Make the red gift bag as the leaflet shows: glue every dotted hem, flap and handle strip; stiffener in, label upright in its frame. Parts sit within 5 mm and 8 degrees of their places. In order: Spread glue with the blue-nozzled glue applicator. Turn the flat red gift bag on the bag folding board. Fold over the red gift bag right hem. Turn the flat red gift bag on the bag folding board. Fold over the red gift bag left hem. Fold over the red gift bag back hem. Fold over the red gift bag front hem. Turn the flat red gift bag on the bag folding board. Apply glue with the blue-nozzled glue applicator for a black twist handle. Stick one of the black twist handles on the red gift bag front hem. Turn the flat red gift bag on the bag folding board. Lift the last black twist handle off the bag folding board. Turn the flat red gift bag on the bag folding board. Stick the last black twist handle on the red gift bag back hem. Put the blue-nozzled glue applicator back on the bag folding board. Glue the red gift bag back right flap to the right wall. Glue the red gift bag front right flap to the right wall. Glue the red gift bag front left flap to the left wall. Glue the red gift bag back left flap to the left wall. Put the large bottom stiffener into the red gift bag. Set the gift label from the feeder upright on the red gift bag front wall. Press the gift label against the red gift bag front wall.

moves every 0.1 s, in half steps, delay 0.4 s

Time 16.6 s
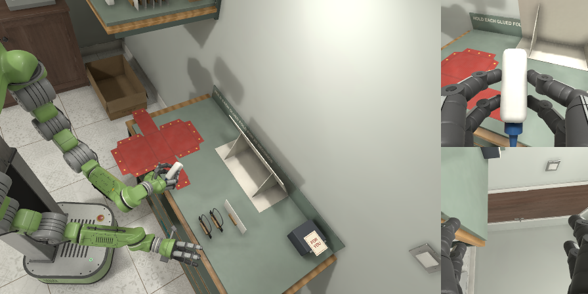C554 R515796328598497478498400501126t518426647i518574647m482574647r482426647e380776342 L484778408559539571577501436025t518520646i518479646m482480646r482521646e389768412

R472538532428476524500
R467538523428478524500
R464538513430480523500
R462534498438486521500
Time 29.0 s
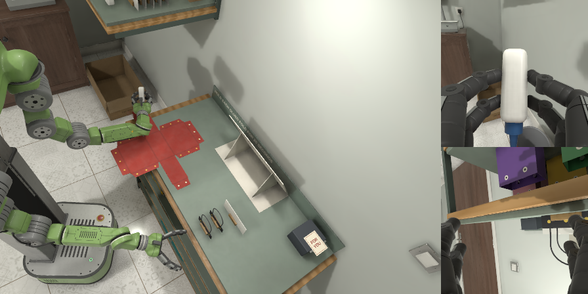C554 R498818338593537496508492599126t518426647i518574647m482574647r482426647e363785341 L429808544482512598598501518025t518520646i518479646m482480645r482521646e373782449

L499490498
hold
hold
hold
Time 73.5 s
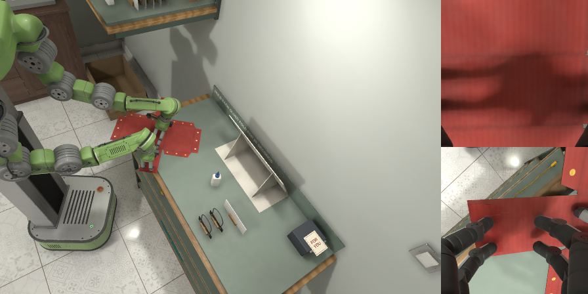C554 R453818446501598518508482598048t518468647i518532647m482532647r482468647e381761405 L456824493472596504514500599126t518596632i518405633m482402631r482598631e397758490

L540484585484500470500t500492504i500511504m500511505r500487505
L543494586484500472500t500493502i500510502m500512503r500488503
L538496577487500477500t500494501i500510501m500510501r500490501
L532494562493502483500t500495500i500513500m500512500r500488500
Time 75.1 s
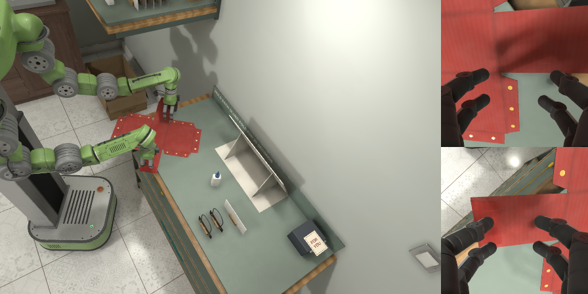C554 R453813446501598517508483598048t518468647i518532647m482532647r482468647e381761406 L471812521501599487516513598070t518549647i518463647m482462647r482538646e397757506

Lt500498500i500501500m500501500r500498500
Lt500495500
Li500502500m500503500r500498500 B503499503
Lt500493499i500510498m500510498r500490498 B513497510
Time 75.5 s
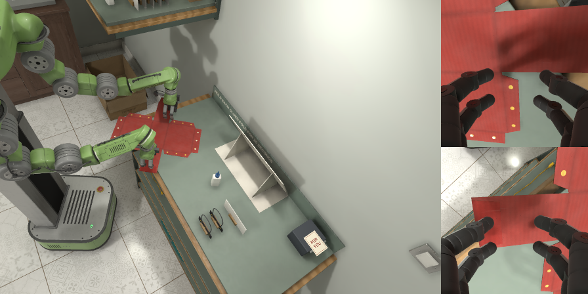C554 R453813445501598517508483598048t518468647i518532647m482532647r482468647e381761405 L471812521501599487516513598055t518538647i518467647m482467647r482534647e397757506

Lt500498500i500499500m500499500r500502500 B525494520
B536492529
Lr500506501 B541491533
Lt500501500 B539491531
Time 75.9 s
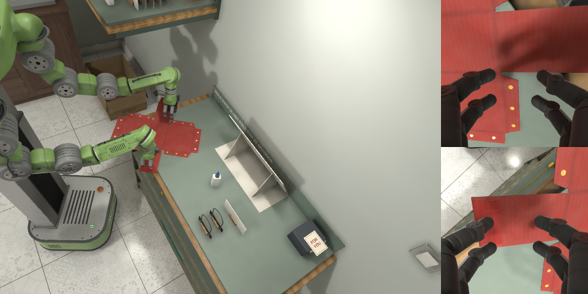C554 R453813446501598517508483598048t518468647i518532647m482532647r482468647e381761405 L471812521501599487516513598048t518533647i518469646m482469647r482530646e397757506

B532492525
Li500499500 B520495517
hold
hold
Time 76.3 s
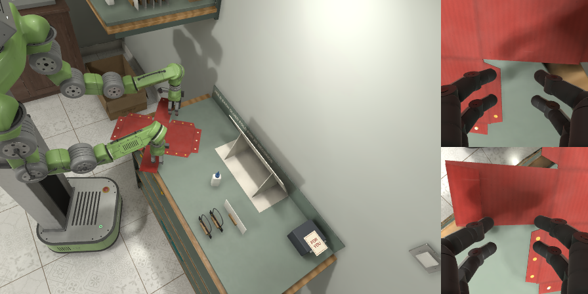C554 R466813453500598518500482598048t518468647i518532647m482532647r482468647e398761407 L478812530503599487508513599046t518531646i518470646m482469646r482531646e406757509

hold
hold
hold
hold
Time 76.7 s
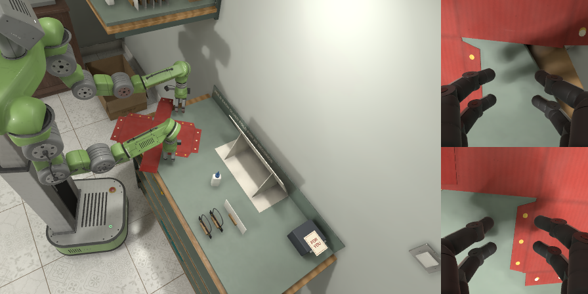C554 R476814458498598518495482598048t518468647i518532647m482532647r482468647e408761409 L484812536503599487503513599047t518532646i518468646m482468646r482531646e411757511

hold
hold
hold
hold
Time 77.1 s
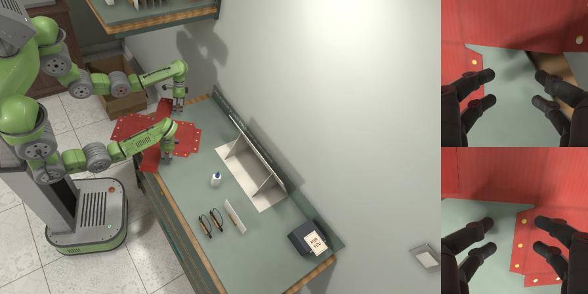C554 R474813458499598517495483598048t518468647i518532647m482532647r482468647e408761409 L482812536503599487503513599048t518532646i518468646m482468646r482531646e411757511

R487490521498502501500 L478494519498502501500
R473480547496504500500 L460492538494502501500
R462470567493504499500 L444488556488504502500
R456464577491506500500 L435486564482506505500
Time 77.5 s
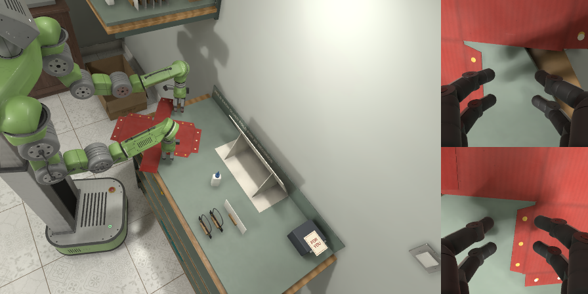C554 R474813458499598517495482598048t518468647i518532647m482532647r482468647e408761409 L483812536503599487503513599048t518532646i518468646m482468646r482531646e411757511

R453458581488508500500 L436486563482506505500
R454460578488508500500 L442488553486504503500
R459466571488508500500 L453488542490504503500
R463476562491510500500 L465490531495502503500
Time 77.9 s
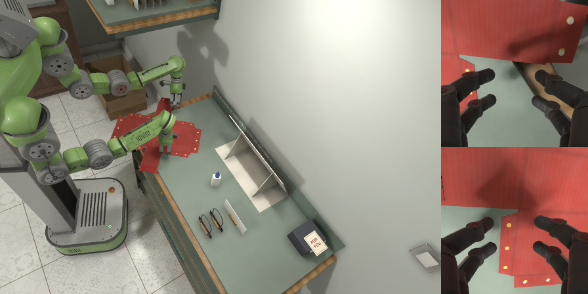C554 R470810467499599514497486599048t518468647i518532647m482532647r482468647e407758413 L476811543502598483505517598048t518532646i518468646m482468646r482531646e408757515

R470490549491508500500 L479494516
R476504536493506499500 L492498502500500500500
R486506519
L499498498
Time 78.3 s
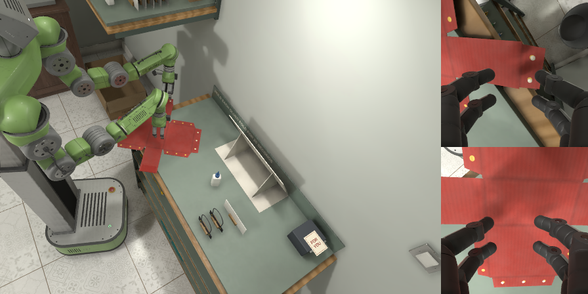C554 R460802484500600505503495600048t518468647i518532647m482532647r482468647e408750425 L463808555498596472508528596048t518532646i518468646m482468646r482531646e404753524

hold
hold
hold
hold
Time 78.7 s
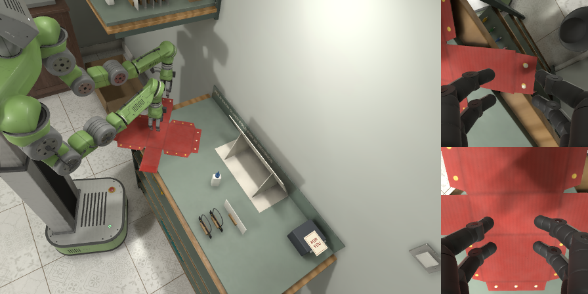C554 R456801492500600500508500600048t518468647i518532647m482532647r482468647e408747432 L461808557498596471508529595048t518532646i518468646m482468646r482531646e404752525

Rt500496501i500504501m500504501r500496501
Rt500478502i500522502m500522502r500479502
Rt500454496i500546496m500546496r500455496
Rt500445484i500559484m500559484r500441484
Rt500456479i500546481m500546481r500454482
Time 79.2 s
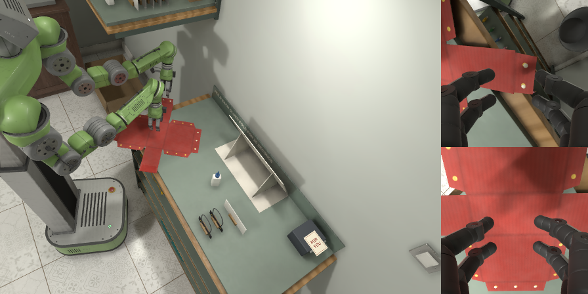C554 R456801492500600500508500600048t518468647i518532647m482532647r482468647e408747431 L461808557498596471508529595048t518532646i518468646m482468646r482531646e404752525

Ri500527484m500527484r500472484
Rt500490492
hold
hold
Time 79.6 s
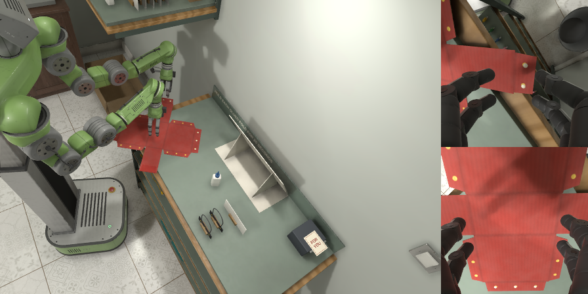C554 R456801492500600500508500600126t518423643i518575645m482575645r482425645e408747431 L461808557498596471508529595048t518532646i518468646m482468646r482531646e404752525

hold
hold
R501536497
R503574498
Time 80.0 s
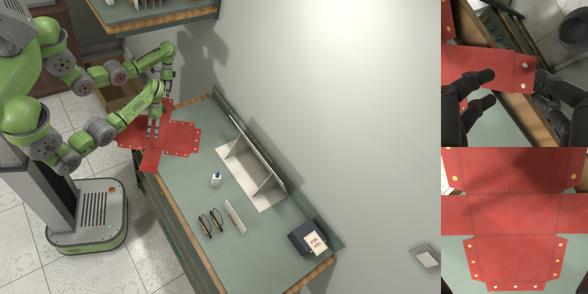C554 R456801492500600500508500600126t518400629i518602629m482602629r482398629e408747431 L461808557498596471508529595048t518532646i518468646m482468646r482531646e404752525

R503590498500502500500
R504584500500502500500 L501498497
R502566499
R498544497
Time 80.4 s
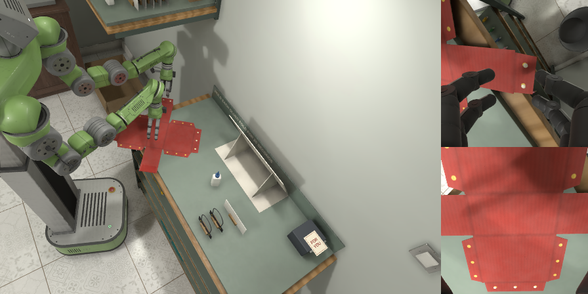C554 R456804492500600500508500600126t518399627i518602629m482602629r482398629e408748431 L461808557498596471508529595048t518532646i518468646m482468646r482531646e404752525

R496526497 L496496497
R496520497
R499514498
R498512497
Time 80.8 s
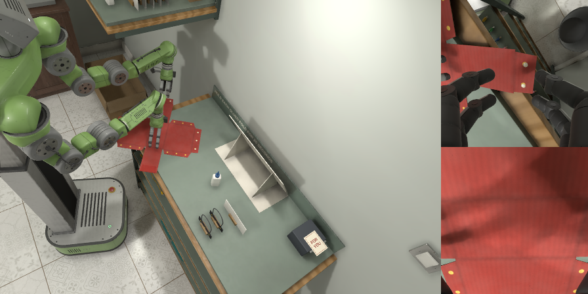C554 R457822492500600499509501600126t518399627i518602629m482602629r482398629e409754432 L462808557498596471508529595048t518532646i518468646m482468646r482531646e404752525

R498512497
Rr500502501
hold
hold
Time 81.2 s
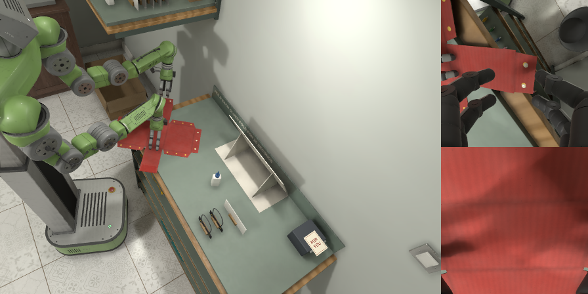C554 R457826493500600500509500600126t518399627i518603628m482603628r482396628e409756432 L461808557498596471508529595048t518532646i518468646m482468646r482531646e404752525

Rr500502501
hold
Rr500502501 L502500499
Ri500499501
Rm500499501
hold
Ri500498501r500502501
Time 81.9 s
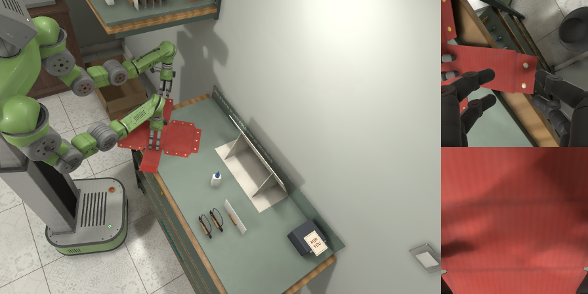C554 R457826492501600500509500600126t518399627i518603628m482603628r482397628e409756432 L461808557498596471508529595048t518532646i518468646m482468646r482531646e404752525

R496510497500500504500m500498501 L500502500
R498510497501500513500i500498501 L502518499
R500510496501500522500m500499501 L504534500500502500500
R500508496501500527500 L506544499
R500508496502500529500i500501499r500502502 L506544499
R500508496502500529500i500502498e546478518 L504538500e503508501
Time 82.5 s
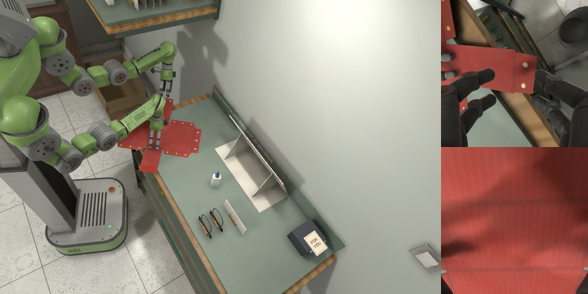C554 R457826493499600501509500600126t518399627i518602629m482602629r482397628e409756432 L461808557498596471508529595048t518532646i518468646m482468646r482531646e404752525

R500508496502500529500i500503498r500503502 L502532499
R500508496502500520500r500504503 L499522498
Re515500506 L498512497
Rm500498502r500504503 L499504487504500500500
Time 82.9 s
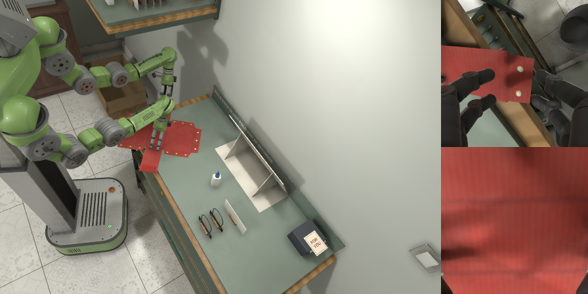C554 R457825493482598502509500600126t518399627i518599630m482603628r482396627e416751435 L463818557497596471509529595048t518532646i518468646m482468646r482531646e405755526

Rm500497502 L498498476511500499500
Rr500504503 L497492470524500498500
Rr500505503 L495488471537500498500
L496484472546500497500
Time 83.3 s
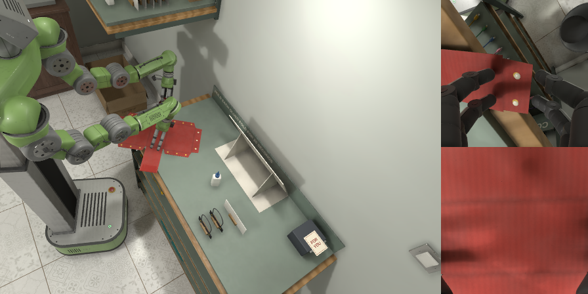C554 R457825493472596503509500600126t518399627i518602628m482603628r482397628e422748437 L463822557498596471509529595048t518532646i518468646m482468646r482531646e405757526

L497484474546500497500
Rr500504503 L498486476546500497500
R494512494 L498488476544500496500
L498492471527500499500
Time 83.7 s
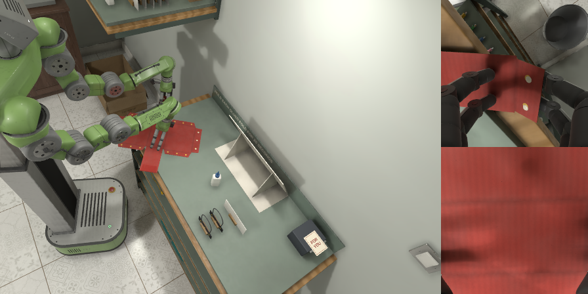C554 R457825493472596503509500600126t518399627i518602628m482602628r482397628e422748437 L462820552500600492509508599048t518532646i518468646m482468646r482532646e400763516

L498496467
Rm500497502 L498502467491500500500
L497506470478500501500
L496506477467500502500
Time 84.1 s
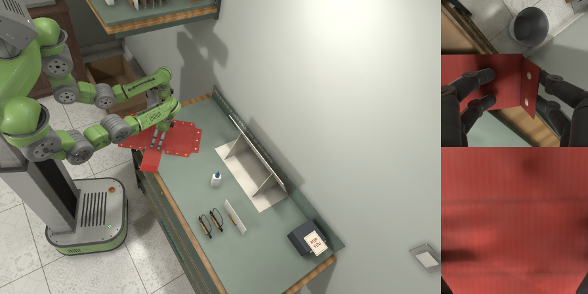C554 R457825493472596503509500600126t518399627i518602628m482603628r482397628e422748438 L462818548502597524509476597048t518532646i518468646m482468646r482532646e392771503

L498506485459500504500
L500504491461500503500
L500500496469500501500
Rr500505504 L499498498476500502500
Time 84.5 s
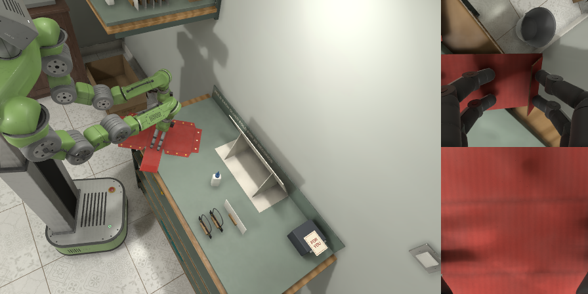C554 R457825493472596503509500600126t518399627i518602628m482603628r482397628e422748438 L461818541502599516509484598048t518532646i518468646m482468647r482532647e390771501

L499500498480500502500
L499500498489500501500
hold
Rr500506504
